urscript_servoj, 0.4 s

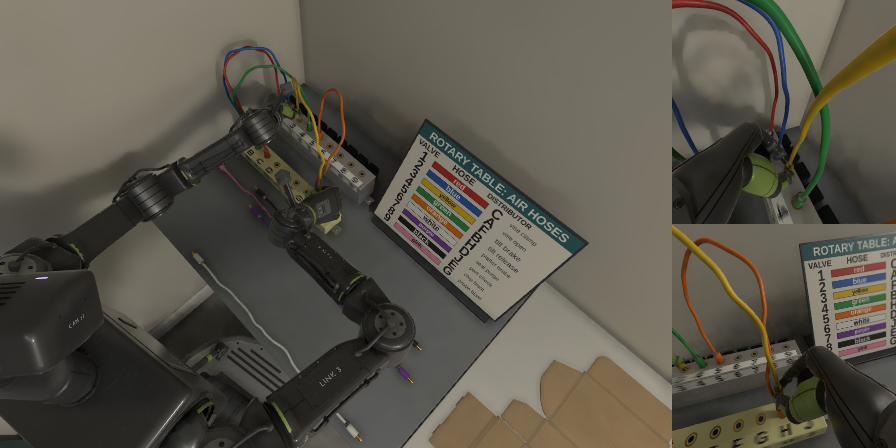R joints 78 20 -95 98 22 -75 146, 586 9 107, 44 51 -74, 76 -65 0, 0, tips 15 37 123, 16 59 125, 7 45 63, -10 43 56, -22 42 51. L joints 57 14 -40 64 1 -73 115, 739 195 123, 62 -30 -72, -35 -93 8, 1, tips 13 -36 124, 16 -59 126, 7 -45 62, -10 -44 55, -22 -42 50. Torso joints 457. Base. Camera 178 -307 1034, 35 23 -91, 57 -82 1
servoj([1.3537, 0.3561, -1.6654, 1.7086, 0.3890, -1.3155, 2.5400]) # right
rq_move(255) # right
set_thumb([0.015, 0.037, 0.123]) # right
set_index([0.016, 0.059, 0.125]) # right
set_middle([0.007, 0.045, 0.063]) # right
set_ring([-0.010, 0.043, 0.056]) # right
set_little([-0.022, 0.042, 0.051]) # right
servoj([0.9904, 0.2415, -0.6899, 1.1239, 0.0153, -1.2819, 2.0007]) # left
rq_move(253) # left
set_thumb([0.013, -0.036, 0.124]) # left
set_index([0.016, -0.059, 0.126]) # left
set_middle([0.007, -0.045, 0.062]) # left
set_ring([-0.010, -0.044, 0.055]) # left
set_little([-0.022, -0.042, 0.050]) # left
set_torso([0.457])
set_base([0.000, 0.000, 0.0000])

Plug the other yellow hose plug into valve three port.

servoj([1.3531, 0.3538, -1.6655, 1.7045, 0.3893, -1.3137, 2.5395]) # right
set_thumb([0.020, 0.071, 0.106]) # right
set_index([0.023, 0.025, 0.105]) # right
set_middle([0.007, 0.045, 0.064]) # right
set_little([-0.021, 0.042, 0.051]) # right
servoj([0.9833, 0.2407, -0.6909, 1.1198, 0.0110, -1.2744, 2.0049]) # left
rq_move(255) # left
set_thumb([0.017, -0.054, 0.117]) # left
set_index([0.019, -0.040, 0.118]) # left
set_little([-0.022, -0.042, 0.051]) # left
set_base([0.000, 0.000, 0.0004])
